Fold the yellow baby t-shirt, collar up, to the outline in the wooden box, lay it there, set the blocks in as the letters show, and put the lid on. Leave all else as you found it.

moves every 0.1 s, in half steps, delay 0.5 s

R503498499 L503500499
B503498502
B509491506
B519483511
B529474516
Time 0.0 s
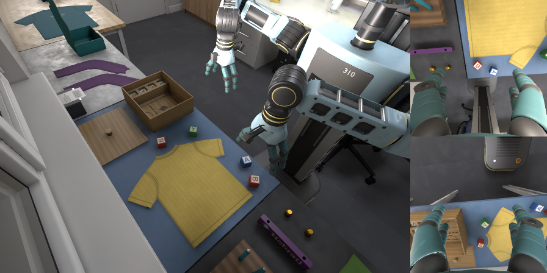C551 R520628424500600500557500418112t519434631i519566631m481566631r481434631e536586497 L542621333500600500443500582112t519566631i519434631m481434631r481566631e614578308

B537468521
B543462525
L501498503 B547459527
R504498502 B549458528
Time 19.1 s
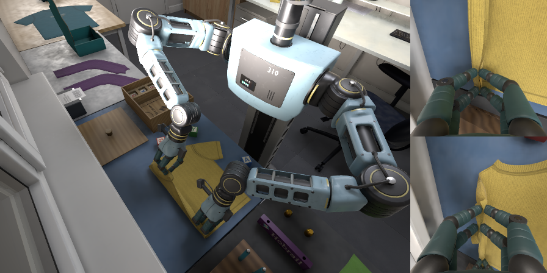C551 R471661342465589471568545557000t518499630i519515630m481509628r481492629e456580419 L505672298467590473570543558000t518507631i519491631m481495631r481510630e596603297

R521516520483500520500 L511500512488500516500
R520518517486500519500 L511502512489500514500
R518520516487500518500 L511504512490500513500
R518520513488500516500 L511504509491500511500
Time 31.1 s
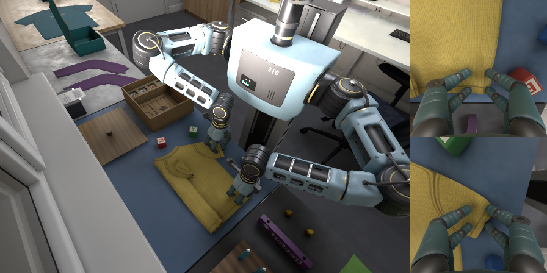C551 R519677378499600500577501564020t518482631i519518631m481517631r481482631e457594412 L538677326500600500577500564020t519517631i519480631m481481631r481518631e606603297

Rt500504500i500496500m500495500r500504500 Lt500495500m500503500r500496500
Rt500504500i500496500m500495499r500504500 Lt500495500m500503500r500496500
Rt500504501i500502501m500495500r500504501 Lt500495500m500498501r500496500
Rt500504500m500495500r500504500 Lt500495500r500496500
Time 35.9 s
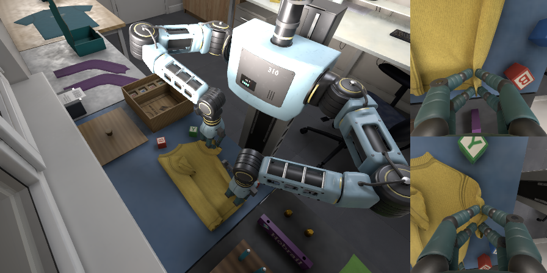C551 R512664373511599509576486564000t518496631i519512631m481506633r481491632e453590420 L536673324511599510576485563000t518500631i519485630m481488630r481504631e601602297

R462494469514500485500 L487498490512500484500
R464500471514500485500 L489500491514500485500
R463506472512500484500 L491500492515500483500
R463508472512500484500 L490500494515500483500
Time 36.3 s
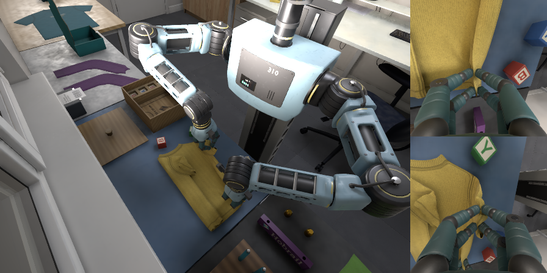C551 R506660368520597516574475562000t518496631i519512631m481506633r481491632e453592421 L534672323521596518574473562000t518500631i519485630m481488630r481504631e595603297

R464510475512500484500 L488500493513500482500
R467512474511500486500 L488502493513500482500
R470514476511500486500 L490502494513500482500
R472514478511500486500 L492502495512500484500
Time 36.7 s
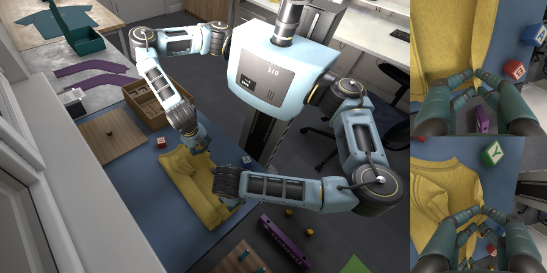C551 R500659363529593524571463560000t518496631i519512631m481507633r481491632e453595418 L532672321530592525571461559000t518500631i519485630m481488630r481504631e589604298

R476514482510500487500 L492502495510500487500
R479512485509500489500 L493500496509500489500
R483514489507500493500 L493502496508500491500
R485514490506502494500 L495502497508500491500
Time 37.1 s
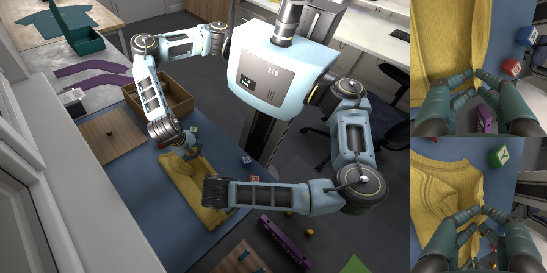C551 R494661359536588530567453557000t518496631i519512631m481507633r481491632e455598415 L531672320538587532567450555000t518500631i519485630m481488630r481505631e584606299

R486514492506500494500 L495504497505500492500
R486514492506500494500 L495502497504500493500
R489514491506500494500 L495502497504500493500
R491514492503500495500 L497502498506500494500
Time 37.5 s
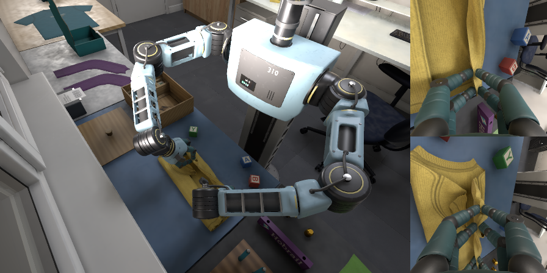C551 R489663355544582536563443553000t518496631i519512631m481507633r481491632e458603410 L529672319546580539561440551000t518500631i519485630m481488630r481505631e577608302

R493514496503500495500 L498504499504500493500
R493512496503500495500 L498504499503500495500
R495512497 L497502501503500495500
R497510498504500498500 L498502499503500495500
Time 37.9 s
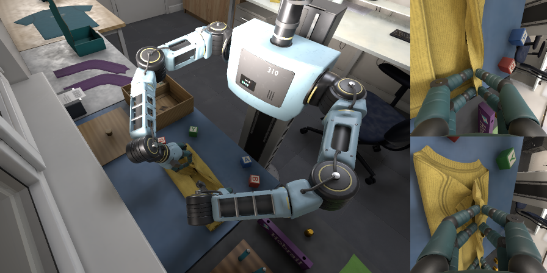C551 R487666353547579539561439551000t518496631i519512631m481507633r481491632e461605406 L528673318550576542558435549000t518500631i519485630m481488630r481505631e574610303

R497510498504500498500
R498508499 L500502500502500497500
R499504502501500498500
R501502503
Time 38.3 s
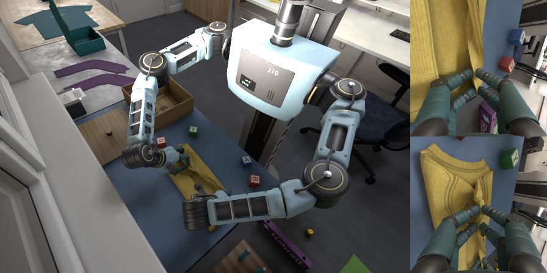C551 R486668352550577541559436549000t518496631i519512631m481507633r481491632e462607404 L527673317552573544556432547000t518500631i519485630m481488630r481505631e571611305

hold
hold
hold
hold
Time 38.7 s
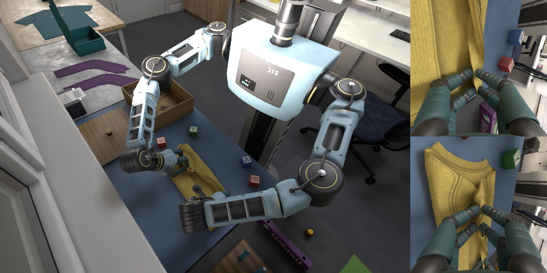C551 R485670351551575543557434548000t518496631i519512631m481507633r481491632e465609402 L527674317554571545554430546000t518500631i519485630m481488630r481505631e570612306

R502496501t500521487 L501496503t500481487m500528484r500471479
R502494501t500513492i500476488m500475484r500524486 L501494503t500489492i500522490m500520490r500480487
R502492501t500496497i500494496m500496494r500505495 Lt500506498i500507497m500505498r500499496
R501492503t500485500i500506500m500511498r500491499 L502494501t500518500i500496500m500493501r500513499
Rt500484500i500510500m500514498r500488499 L502492501t500519501i500493502m500490502r500515500
R499494502t500487501m500515500r500486501 L502492501t500515501i500491502m500489502r500516501
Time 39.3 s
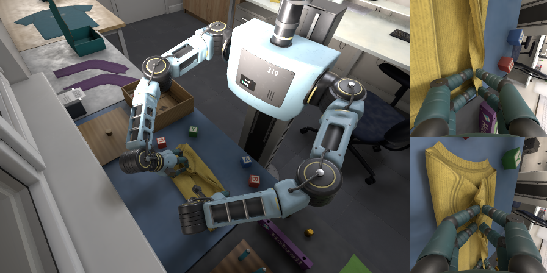C551 R485670351551575543557433548000t518496631i519512631m481507633r481491632e465609402 L527674317554571545554429546000t518500631i519485630m481488630r481505631e569612306

R498494499494500506500t500495501i500506501m500507501r500493501 L500492500498500503500t500506501i500495501m500494501r500508501
R495492497490500513500t500499500r500498500 L498492499495500508500t500501500m500499500r500502500
R490492494484500518500t500501500m500499500 L493490496493500512500t500499500r500499500
R485492490483500520500r500501500 L490490494491500511500
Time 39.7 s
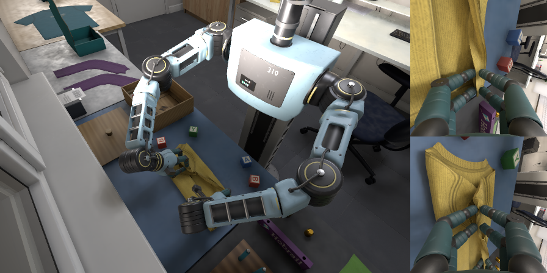C551 R485669351551575543557433548009t518488630i519512630m481511630r481489630e465609402 L527673317554571545554429546009t518511630i519486629m481487630r481511630e569612306

R482494487483500520500 L486490492491500511500
R481494486483500520500 L486490489491500511500
R482494484483500520500 L487488490490500513500
R482490487482500522500 L487488490490500513500e500480496
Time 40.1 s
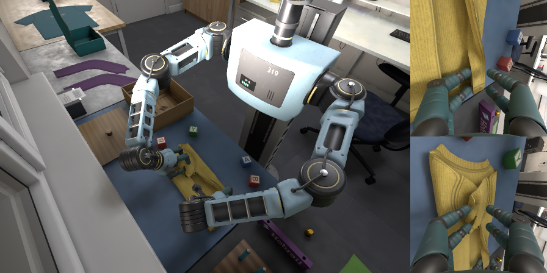C551 R483668350547579539561439551025t518479631i519521631m481521631r481479631e463606404 L526672316552574544557432547025t518521631i519480631m481480631r481521631e571610305

R484486492483500520500 L488484493488500516500
R485478498483500520500 L490478494484500518500
R483468501484500518500e485464524 L489472495482500522500
R481458504484500518500e485458524 L488466497481500523500
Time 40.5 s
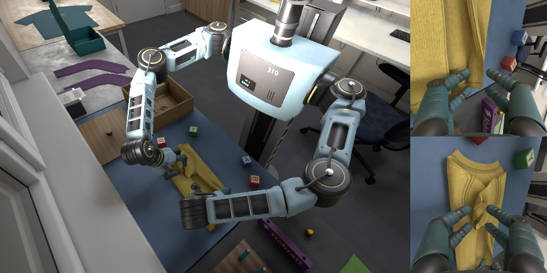C551 R480667347537588531567452556025t518480631i519521631m481520631r481480631e461603406 L524670314547579539561439551025t518520631i519480631m481480631r481520631e572608304

R478452510487500518500 L487462499481500523500
R476448516487500518500 L487460501481500523500
R477450518485500517500 L488462504482500522500
R478452524485500517500 L491466506482498522500
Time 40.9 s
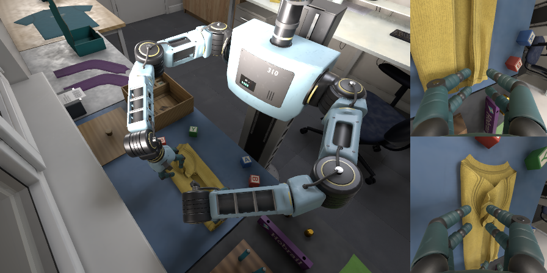C551 R477664346526594521572466561025t518480631i519521631m481520631r481480631e458598410 L521667313539586532566450555025t518520631i519480631m481480631r481520631e575604302

R476456530489500514500 L492470509485490517500
R476460539494500510500 L493472512487482513500
R471462550496500507500 L492474516489474510500
R466464561497500505500 L490476520489472507500
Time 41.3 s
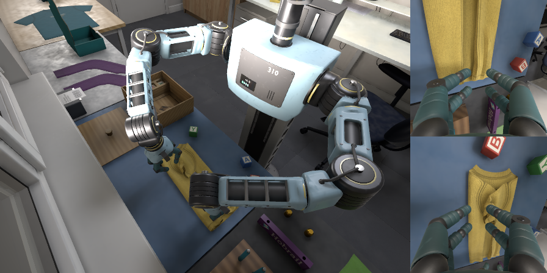C551 R473657347517597514575478563025t518480631i519521631m481520631r481480631e456592414 L519662312528593523572464560025t518520631i519480631m481480631r481520631e579600300

R463466574497500505500 L488476523490470505500
R461466582497500505500 L486476526490470505500
R459466588497500505500 L485478528490470508500
R458468589497500505500 L485478528490472508500
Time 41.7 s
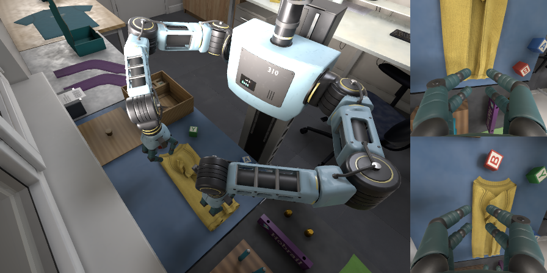C551 R468649353509599507576488564025t518480631i519521631m481520631r481480631e452586425 L517657314516597515569478569025t518520631i519480631m481480631r481520631e584595299

R457470591497500505500 L486480527489472507500
R458472589497500505500 L486480526489472507500
R460474586497500505500 L487484525489470507500
R464476581497500505500 L491486522490470508500
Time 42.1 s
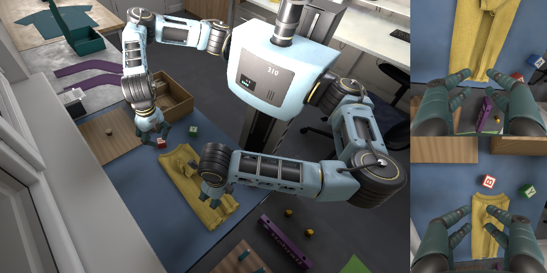C551 R461644366506600504576493564025t518480631i519521631m481520631r481480631e449585440 L514653318510599511556485581025t518520631i519480631m481480631r481520631e584593299

R468478570497500505500 L491488518490470508500
R473480559 L493490515491472506500
R478484547501500503500 L495492511492476505500
R480484539501500503500 L497494508496482502500
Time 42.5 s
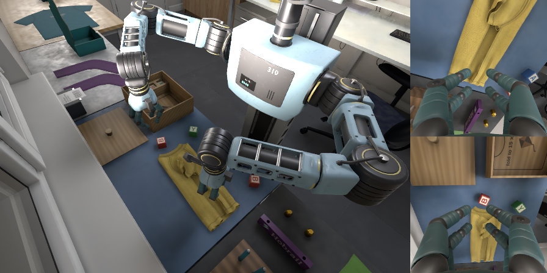C551 R454639381503600501577497564025t518480631i519521631m481520631r481480631e449586457 L511650322505600506542493590025t518520631i519480631m481480631r481520631e583591300

R483486534 L499494506499484502500
R486488529 L500496504500486500500
R487490525 L501496503500486500500
R490492520 L501498503500488500500
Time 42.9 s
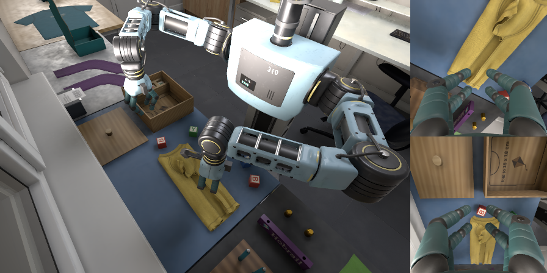C551 R448635392501600499577500564025t518480631i519521631m481520631r481480631e451588468 L509648325500600501527499596025t518520631i519480631m481480631r481520631e582589300

R494494513
L502498501500496500500
hold
hold
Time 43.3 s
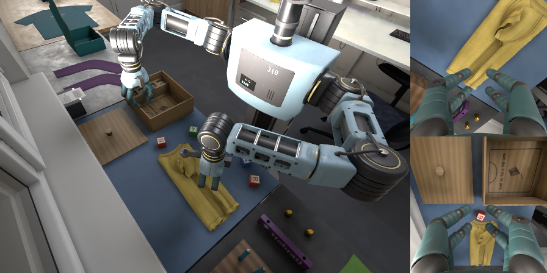C551 R445634397500600499577500564025t518480631i519521631m481520631r481480631e453590473 L509647325500600500518500598025t518520631i519480631m481480631r481520631e581589300

hold
hold
L503500499
R506498499
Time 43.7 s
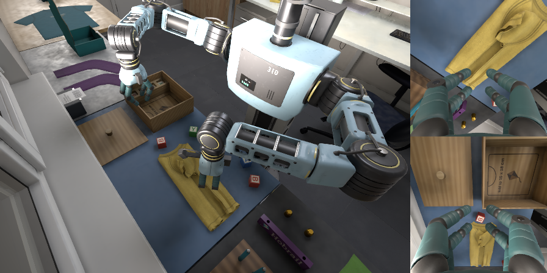C551 R444633399500600500577500564025t518480631i519521631m481520631r481480631e453590474 L509647326500600500514500599025t518520631i519480631m481480631r481520631e581588301

hold
L503500499
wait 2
L501510529500488500500t500502500i500498500m500498500r500502500
L496522559500474500500e476498508
Re501492498 L493532578500466500500m500498500r500502500
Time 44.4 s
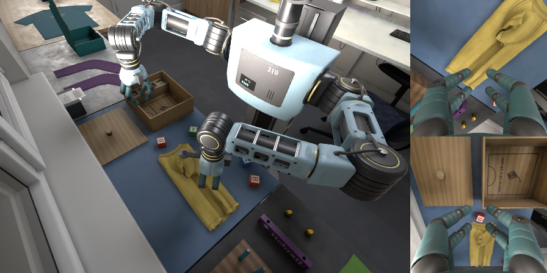C551 R444633398500600500577500564025t518480631i519521631m481520631r481480631e453590474 L509647325500600500514500599025t518520631i519480631m481480631r481520631e581589301

L490532584500464500500
L491532579500462500500
L491532575501462503500
L491530567501462503500
L490528562502464501500
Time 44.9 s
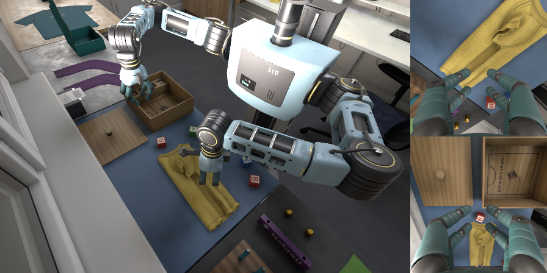C551 R445633398500600500577500564025t518480631i519521631m481520631r481480631e453590474 L508650333500600500503500600028t518522631i519478631m481478631r481522631e578588302

L489528555500464500500
L488528549500462500500
L486528541500462500500
L485526535502464501500
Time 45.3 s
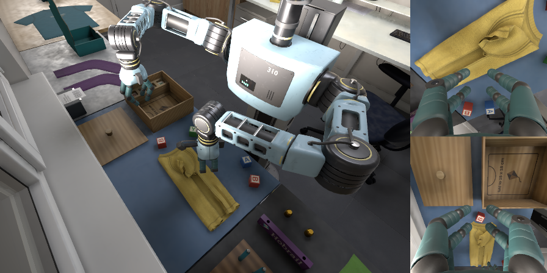C551 R444633399500600500577500564025t518480631i519521631m481520631r481480631e454589474 L506656346500600500481500598029t518522631i519478631m481478631r481522631e570590305

L485526528504472498500
L482526524507480493500
L481526519509486489500
L480526516510488487500
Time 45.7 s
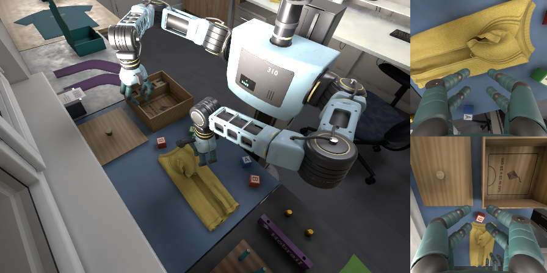C551 R444633399500600500577500564025t518480631i519521631m481520631r481480631e454589474 L504660353500600500463500593029t518522631i519478631m481478631r481522631e565591308

L483524513511488486500
L484522511511490486500
L484518507511490486500
L486514503510490487500
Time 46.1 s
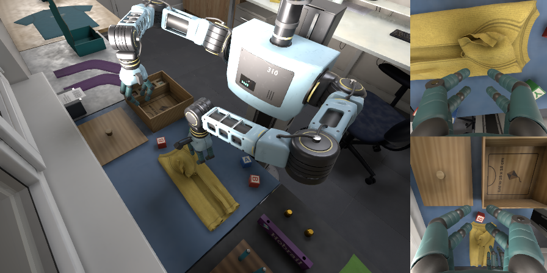C551 R444633399500600500577500564025t518480631i519521631m481520631r481480631e454589474 L500665359504600503447500585029t518522631i519478631m481478631r481522631e558595312

L488506497
L488502493
L486500489500498500500
L482500487
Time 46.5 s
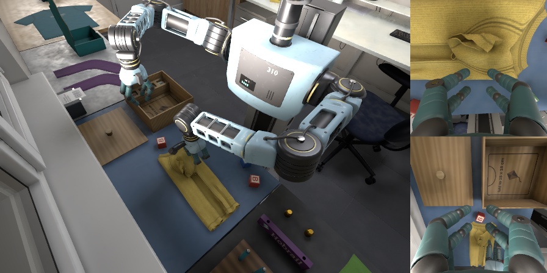C551 R444633399500600500577500564025t518480631i519521631m481520631r481480631e454589474 L497669361512599509442499582029t518522631i519478631m481478631r481522631e555599315

L480500483
L478500482
L478498482
L480498483
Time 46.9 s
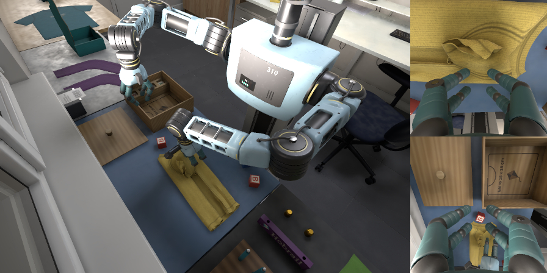C551 R444633399500600500577500564025t518480631i519521631m481520631r481480631e454589474 L494670360516598513439499579029t518522631i519478631m481478631r481522631e552601318

L480500483
L480500483
L480502483
L482502484
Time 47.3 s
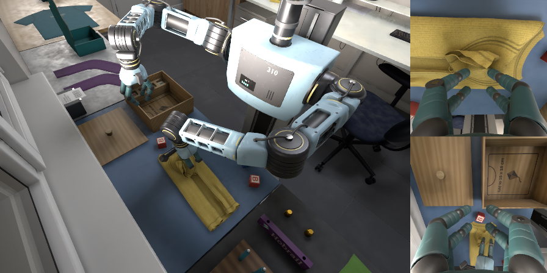C551 R444633399500600500577500564025t518480631i519521631m481520631r481480631e454589474 L490671357516598513439499579029t518522631i519478631m481478631r481522631e551602319

L483502482
L482502484
L482502484
L482502484
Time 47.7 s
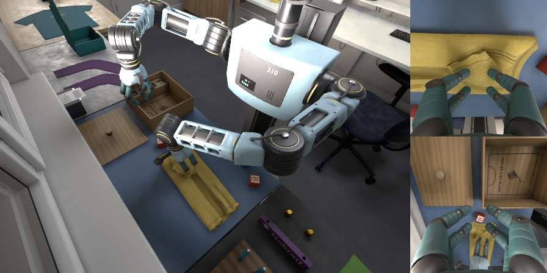C551 R444633399500600500577500564025t518480631i519521631m481520631r481480631e454589474 L486671354516598513439499579029t518522631i519478631m481478631r481522631e549603321

L484500488
L486498489
L488494493498500503500
L489486495497500505500
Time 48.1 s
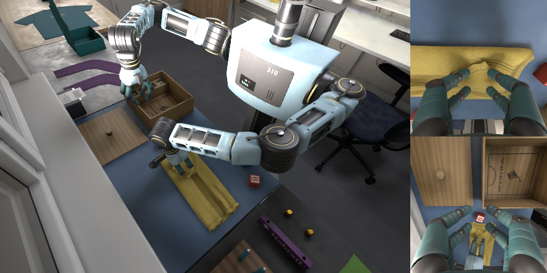C551 R444633399500600500577500564025t518480631i519521631m481520631r481480631e454589474 L483671352516598513439499579029t518522631i519478631m481478631r481522631e547603323

L487478499496500507500
L487470501496500507500
L487470506494500506500
L489476510494500506500
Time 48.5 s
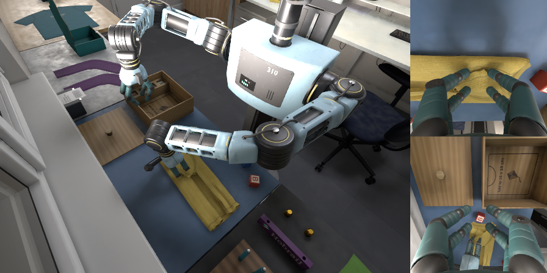C551 R444633399500600500577500564025t518480631i519521631m481520631r481480631e454589474 L480671349516598513439499579029t518522631i519478631m481478631r481522631e545604326

L491484518493500507500
L493492526495500508500
L497496538494500510500
L501498548494500510500
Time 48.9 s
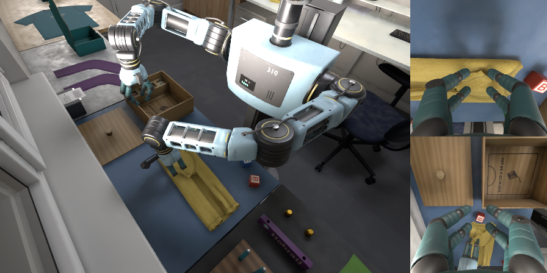C551 R444633399500600500577500564025t518480631i519521631m481520631r481480631e454589474 L477667349512599511439499579029t518522631i519478631m481478631r481522631e545602327

L505498553492500509500
L505498553492500509500
L507500549492500509500
L508500540495500508500
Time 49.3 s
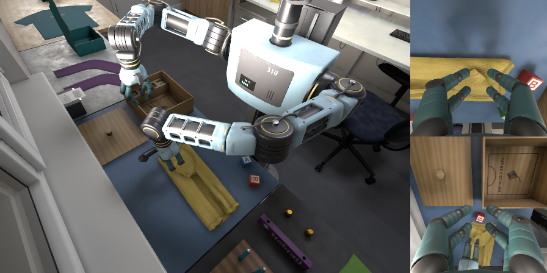C551 R444633399500600500577500564025t518480631i519521631m481520631r481480631e454589474 L475666352509599507439499579029t518522631i519478631m481478631r481522631e544600328

L509502531496500507500
L508502521
L507506516
L506510513
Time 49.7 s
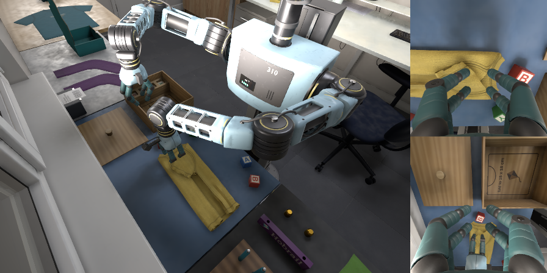C551 R444633399500600500577500564025t518480631i519521631m481520631r481480631e454589474 L475665361503600502439500579029t518522631i519478631m481478631r481522631e543598329

L505516510
L506516509
L505512503
hold
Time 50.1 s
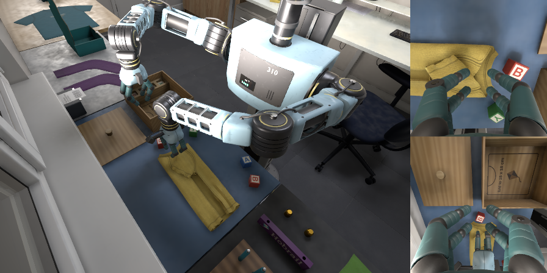C551 R444633399500600500577500564025t518480631i519521631m481520631r481480631e454589474 L476666366500600500439500579029t518522631i519478631m481478631r481522631e543598330

hold
hold
L503502499
L502504501498500499500
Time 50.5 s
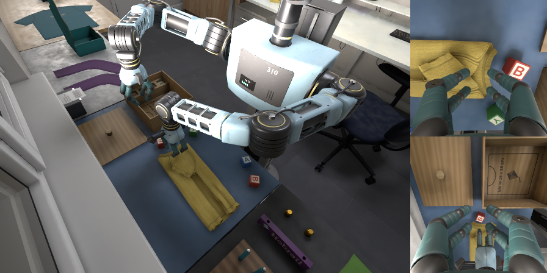C551 R444633399500600500577500564025t518480631i519521631m481520631r481480631e454589474 L477669368500600500439500579029t518522631i519478631m481478631r481522631e542599330

L502508501
L503510502497500498500
L504512500
L503514499497500498500
L503516499497500498500
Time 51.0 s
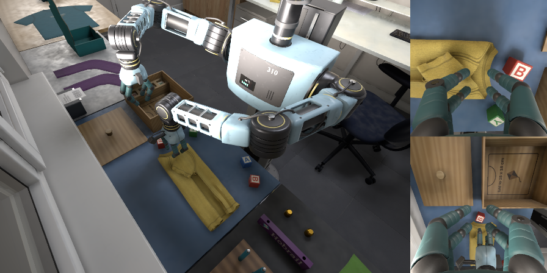C551 R444633399500600500577500564025t518480631i519521631m481520631r481480631e454589474 L477669368500600500439500579029t518522631i519478631m481478631r481522631e542599330

L503516499497500498500
L503518499497500498500
L502516501497500498500
L502516501497500498500
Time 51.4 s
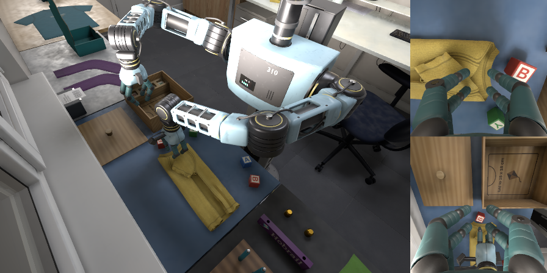C551 R444633399500600500577500564025t518480631i519521631m481520631r481480631e454589474 L477672368501600498439502579029t518522631i519478631m481478631r481522631e542600332

L502512501
L503510499498500499500
L503508499498500499500
hold
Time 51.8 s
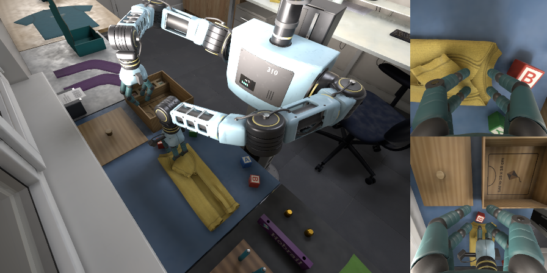C551 R444633399500600500577500564025t518480631i519521631m481520631r481480631e454589474 L477675367503600496439505579029t518522631i519478631m481478631r481522631e541602333

hold
Lm500499500
hold
hold
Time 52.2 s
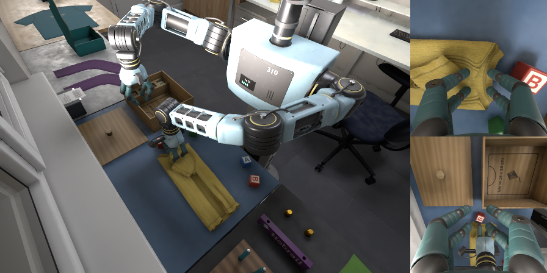C551 R444633399500600500577500564025t518480631i519521631m481520631r481480631e454589474 L477677367504600495439506579029t518522631i519478631m481478631r481522631e540602334

L504504500498500499500i500499501
L504506500496500495500m500499501r500501501
L504506500494500494500
L503506499494500494500t500501501
L504508500
L504508500497500498500
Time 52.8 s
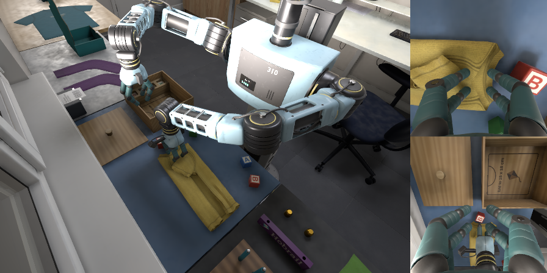C551 R444633399500600500577500564025t518480631i519521631m481520631r481480631e454589474 L477677368504600494439507579028t518522631i519478631m481478631r481522631e540603335

L506508499r500502501
Lt500502501
Lr500503501
hold
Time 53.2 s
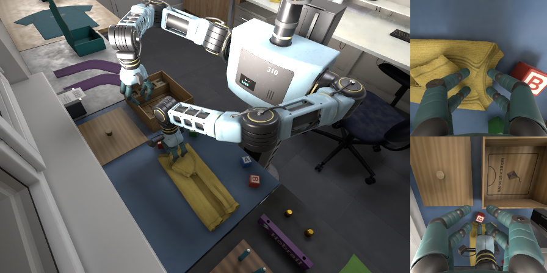C551 R444633399500600500577500564025t518480631i519521631m481520631r481480631e454589474 L477677368507599492439510579029t519522631i519477632m481477631r481522631e539603337

Lt500496500i500506499m500506499r500496500
Lt500495500r500495500
Li500506500m500506500
Lt500496500i500505500m500505500r500496500
Lt500496500i500505500m500505500r500496500
L504506498500500500500i500506500m500505500
